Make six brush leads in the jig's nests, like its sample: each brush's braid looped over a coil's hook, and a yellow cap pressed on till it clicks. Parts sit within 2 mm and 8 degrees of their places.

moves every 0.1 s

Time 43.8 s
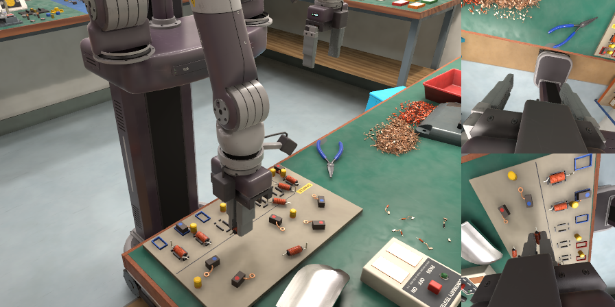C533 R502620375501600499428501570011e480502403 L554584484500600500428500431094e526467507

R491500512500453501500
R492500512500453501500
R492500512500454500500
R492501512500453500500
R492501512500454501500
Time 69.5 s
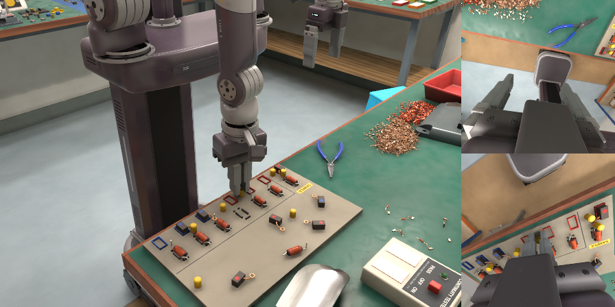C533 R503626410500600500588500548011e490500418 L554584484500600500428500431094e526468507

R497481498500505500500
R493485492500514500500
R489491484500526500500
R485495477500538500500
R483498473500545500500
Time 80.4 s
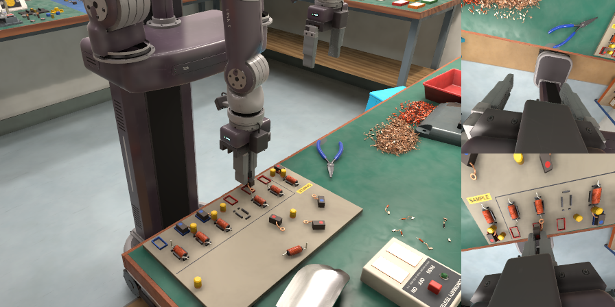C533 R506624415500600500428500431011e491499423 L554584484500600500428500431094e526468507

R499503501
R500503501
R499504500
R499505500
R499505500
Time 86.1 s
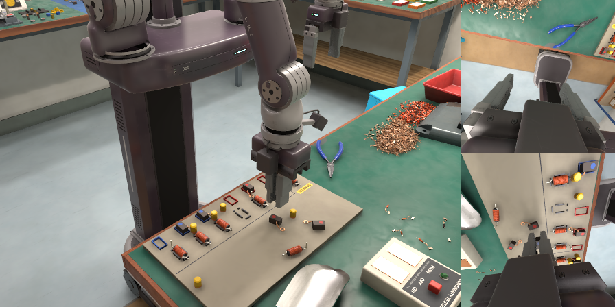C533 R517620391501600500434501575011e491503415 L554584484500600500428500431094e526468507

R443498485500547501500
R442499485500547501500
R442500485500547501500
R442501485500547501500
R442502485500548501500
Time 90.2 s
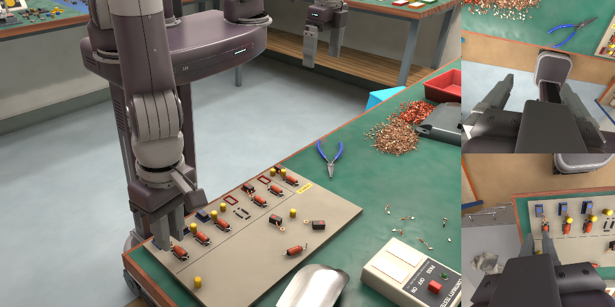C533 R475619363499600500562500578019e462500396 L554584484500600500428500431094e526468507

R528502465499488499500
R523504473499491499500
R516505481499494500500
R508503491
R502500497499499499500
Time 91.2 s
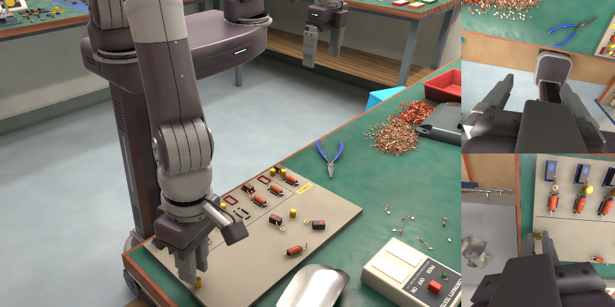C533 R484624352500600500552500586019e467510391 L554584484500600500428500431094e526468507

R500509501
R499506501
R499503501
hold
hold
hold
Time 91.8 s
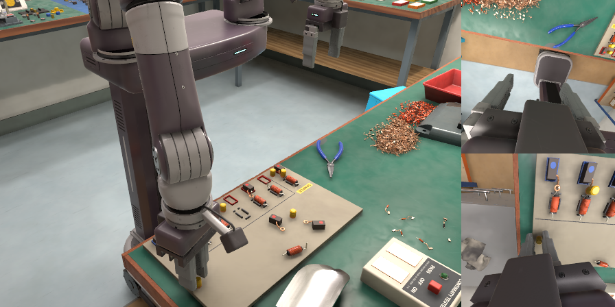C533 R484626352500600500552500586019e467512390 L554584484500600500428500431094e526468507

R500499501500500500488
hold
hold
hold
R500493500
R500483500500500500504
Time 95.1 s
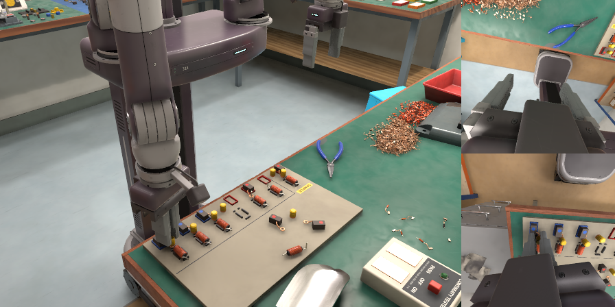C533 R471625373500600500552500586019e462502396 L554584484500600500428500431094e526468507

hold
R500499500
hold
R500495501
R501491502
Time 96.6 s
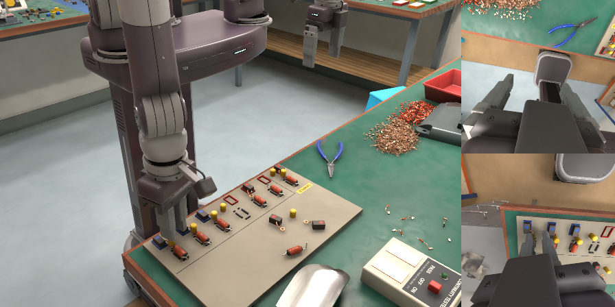C533 R473624376500600499552501586019e464501398 L554584484500600500428500431094e526468507

R499509501
R499511502
R500511502
hold
R499511501
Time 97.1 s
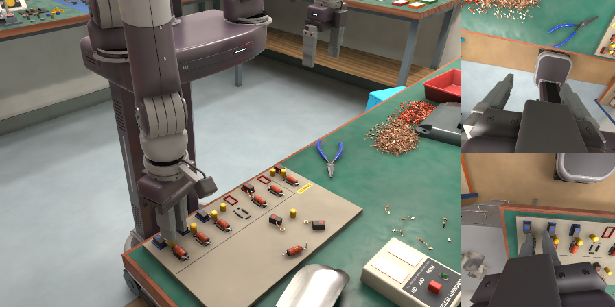C533 R473624376500600498552502586019e464502398 L554584485500600500428500431094e526468507

hold
hold
hold
hold
hold
hold
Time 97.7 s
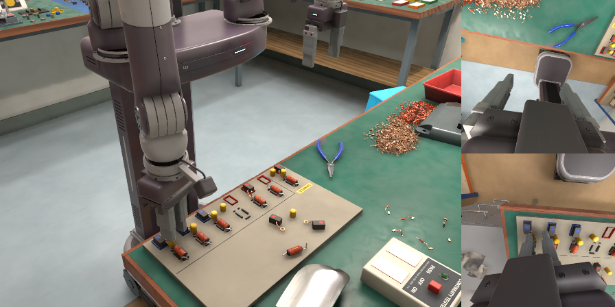C533 R473624376500600498552502586019e464502398 L554584485500600500428500431094e526468507

R499502501
R501493501
R508489500502496500500
R518488499501490500500
R533490496500482500500
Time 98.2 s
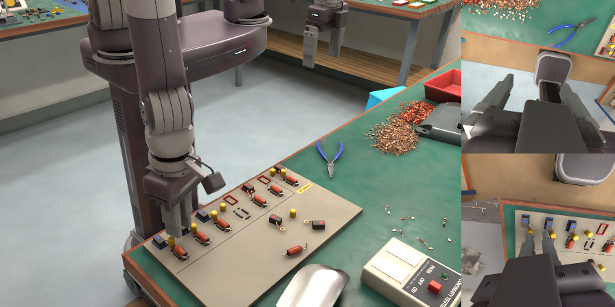C533 R477621375500600500546500589019e465499400 L554584484500600501428500431094e526468507

R545491494500475500500
R551494493500472499500
R553497493500471499500
R554499493500471499500
R553500492500471499500
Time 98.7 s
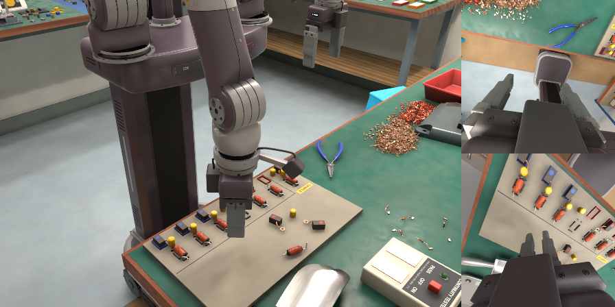C533 R503619372499600500498500600019e480503403 L554584484500600500428500431094e526468507

R552502492499472499500
R547504493499474499500
R535504495500481499500
R523504497500488499500
R511502499500494499500
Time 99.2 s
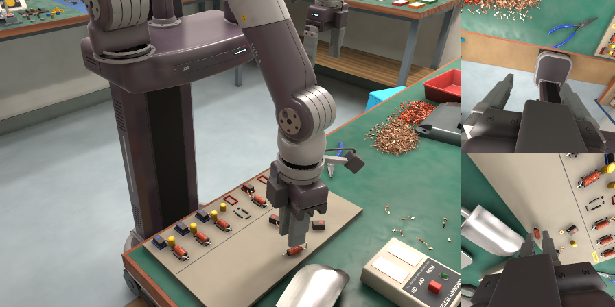C533 R525621369500600500459500591019e491513404 L554584484500600500428500431094e526468507

R503500500
hold
hold
hold
R499508500500499500500
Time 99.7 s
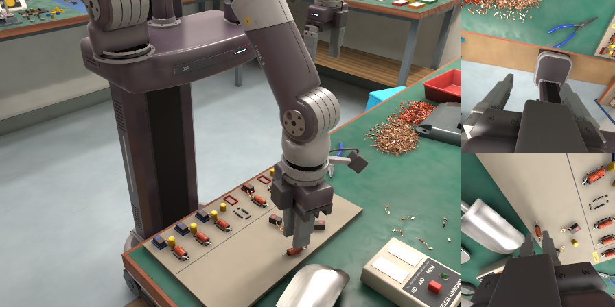C533 R526621369500600500458500591019e491514404 L554584484500600500428500431094e526468507

R499515500
R499515500
R500510500
R500506501
R499503501499500500500
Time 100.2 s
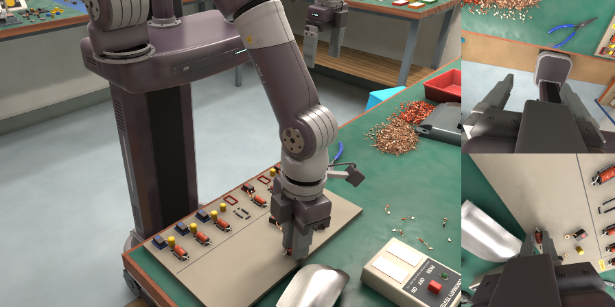C533 R526627369500600500457500590019e492519402 L554584484500600500428500431094e526468507

R499501501
hold
hold
hold
R499499500500500500489
hold
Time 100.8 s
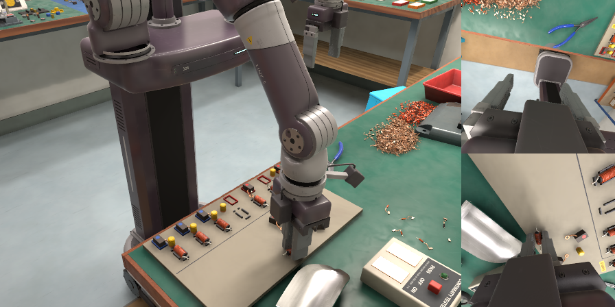C533 R526628369500600499457501590011e492519402 L554584484500600500428500431094e526468507

hold
hold
R500494501
R500484501500500500496
R498480502500496500500
R495485506500489500500
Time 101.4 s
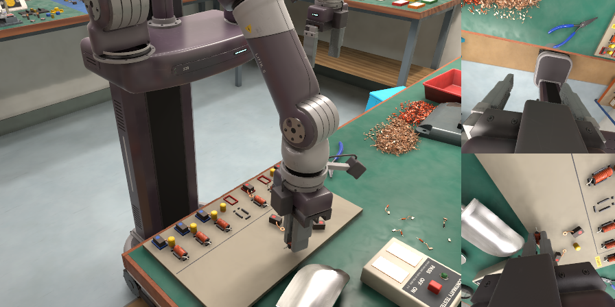C533 R526623369500600499455501589011e491515403 L554584484500600500428500431094e526468507

R490491511500478500500
R486494516500467500500
R483495520500459500500
R482496522500456501500
R481497522500455501500
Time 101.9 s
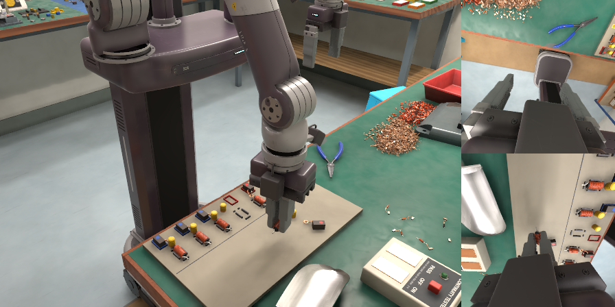C533 R518620377501600499412501547011e488506407 L554584484500600500428500431094e526468507

R481499522501454501500
R481500522501454501500
R481501522500454501500
R481502522500455500500
R482503521500457500500
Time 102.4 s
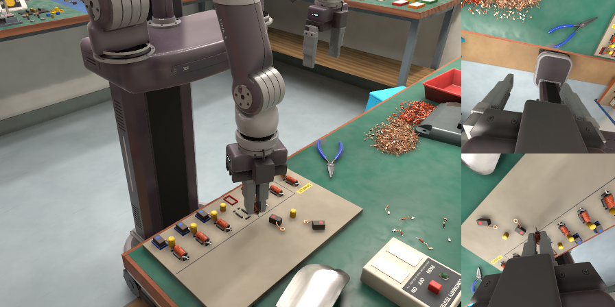C533 R509620389501600499406500465011e485501411 L554584484500600500428500431094e526468507

R485504517500465501500
R490506512500475501500
R494505507501486501500
R497502503500494500500
hold
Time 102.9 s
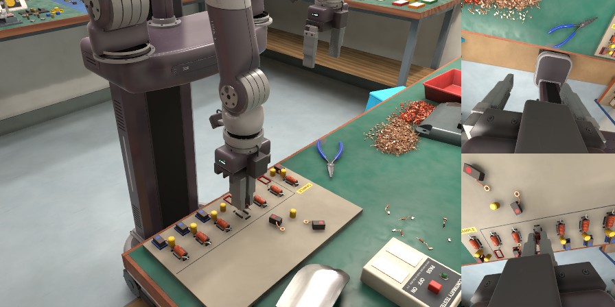C533 R504623394500600500428500431011e484501412 L554584484500600500428500431094e526468507

hold
hold
R500504500
R500508500
R500509500
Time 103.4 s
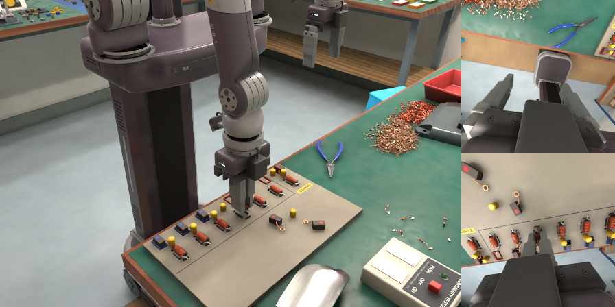C533 R504625394500600499428500431011e485502412 L554584484500600500428500431094e526468507

R499507501
R499505501
R499503501
R500502500
R500502500
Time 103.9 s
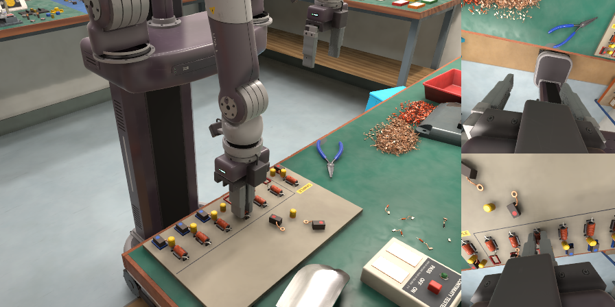C533 R504628394500600499428500431011e486505411 L554584484500600500428500431094e526468507

hold
hold
R499499500
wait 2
R500499501
R500499501500500500510
R500499501500500500508
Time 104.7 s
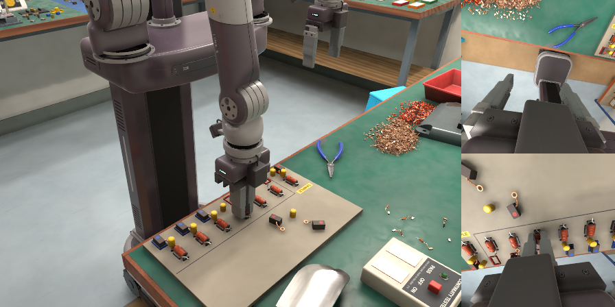C533 R504628394500600499428500431013e486505411 L554584484500600500428500431094e526468507

hold
hold
R499496500
R499486500
R504479499500498500500
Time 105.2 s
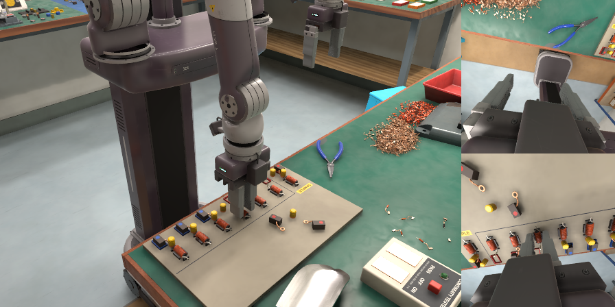C533 R504626394500600499428500431019e485503412 L554584484500600500428500431094e526468507

R515481496500492500500
R526488492501487500500
R530497490500486500500
R526503491500488500500
R514502496500493500500
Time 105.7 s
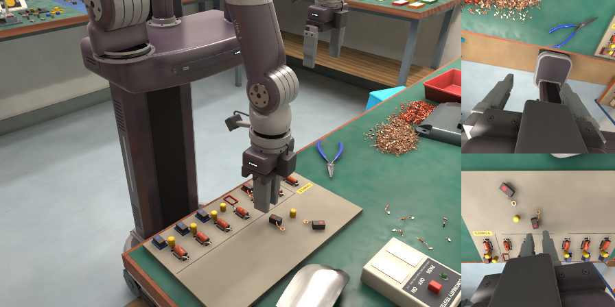C533 R516621390500600500443500418019e489503413 L554584484500600500428500431094e526468507

hold
R499499501
hold
R499503500
R499509500
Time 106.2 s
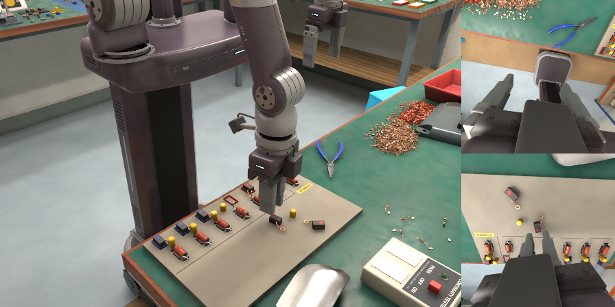C533 R517621390500600500444500417019e490504413 L554584484500600500428500431094e526468507

R499514500
R499513500500500499500
R499509501
R499505501
hold
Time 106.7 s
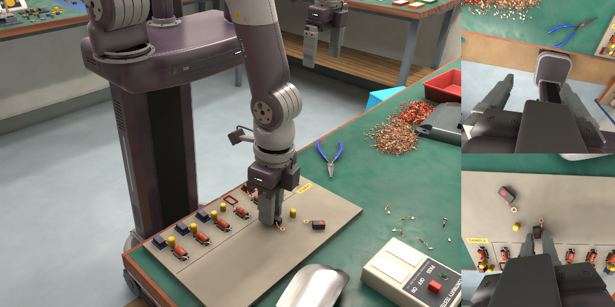C533 R517627390500600500444500417019e491509411 L554584484500600500428500431094e526468507

R500500500
hold
hold
R499499501500500500481
hold
hold
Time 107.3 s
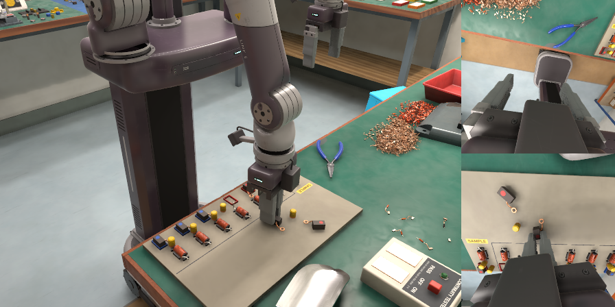C533 R517628390500600500444500417011e491509411 L554584484500600500428500431094e526468507

hold
hold
R499491500
R499481501
R491480508500502500500
R480485517500506500500
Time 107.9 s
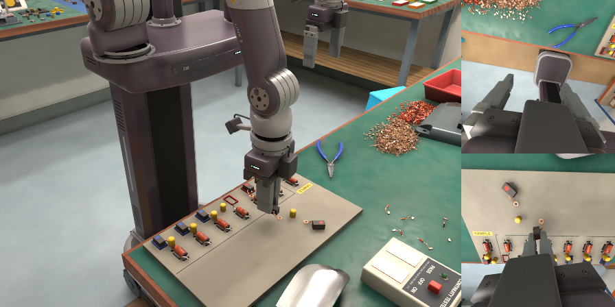C533 R514621392501600500443500418011e489504413 L554584484500600500428500431094e526468507

R468492525500510500500
R460497532501512501500
R463502530501511501500
R471505524500509501500
R482507515500506500500
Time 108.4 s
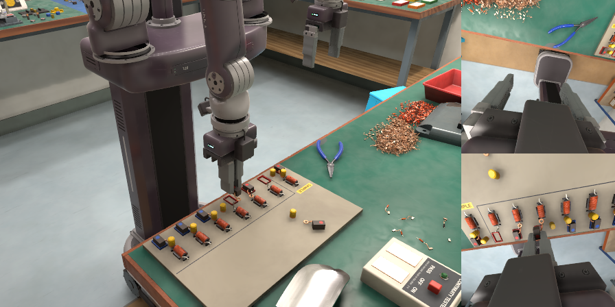C533 R498622405500600499429500430011e483497417 L554584484500600500428500431094e526468507

R491507508
hold
hold
hold
R499500501
R499501501
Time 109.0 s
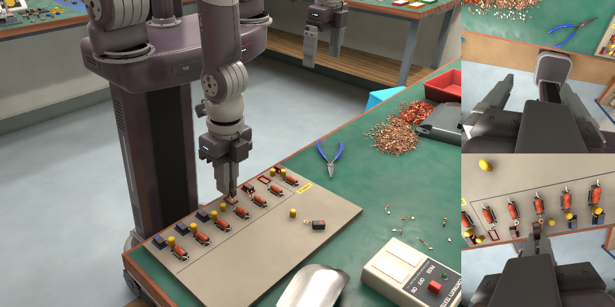C533 R496624406501600500428500431011e483498417 L554584484500600500428500431094e526468507

R499503501
R499503500
R500503500
R500503500500500500500
R499504501
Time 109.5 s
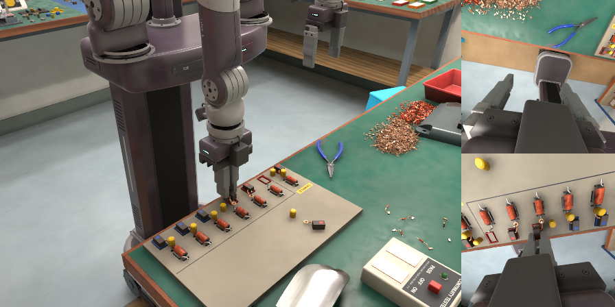C533 R496626406500600500428500431011e484500416 L554584484500600500428500431094e526468507

R499505501
R499505500
R499503500
R499502500
hold
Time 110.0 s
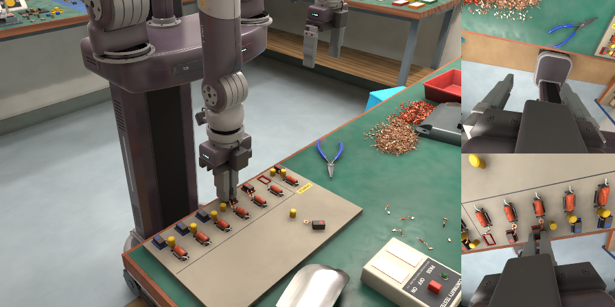C533 R496628406501600500428500431011e485502415 L554584484500600500428500431094e526468507

R499499500
hold
hold
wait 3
R499499501500500500510
R499499501500500500508
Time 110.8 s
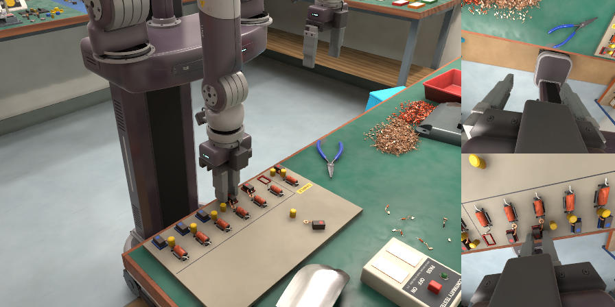C533 R496628406500600500428500431020e485502415 L554584484500600500428500431094e526468507

hold
R500493500
R499484500
R499481498500506500500
R498485495500515500500
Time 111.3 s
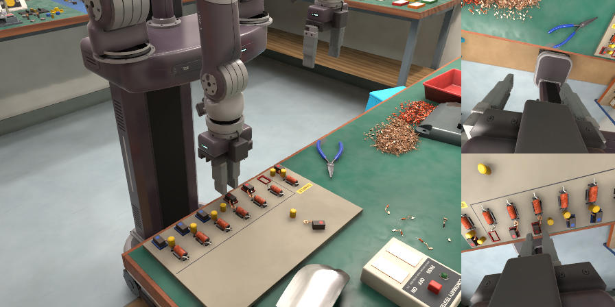C533 R496622406501600500424500436019e483498417 L554584484500600500428500431094e526468507

R497492491500527500500
R496495486500539500500
R496497484500545500500
R496499483500547500500
R496502485500541500500
